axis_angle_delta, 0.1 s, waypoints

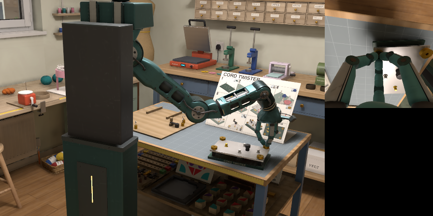R 402 -480 69, -1 0 -100, -82 57 1, 5, tips 0 -11 152, 9 5 152, -9 5 153. Base. Camera -1104 -643 651, 88 37 -29, 40 -92 2

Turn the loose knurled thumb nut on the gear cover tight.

position: 0.0 -0.2 0.1; rotation: 0.00 0.00 1.00 45.1; gripper: 0.6; thumb: 0.0 0.0 0.0; index: 0.1 0.0 0.0; middle: -0.1 0.1 0.0
base: 0.0 0.0 0.0
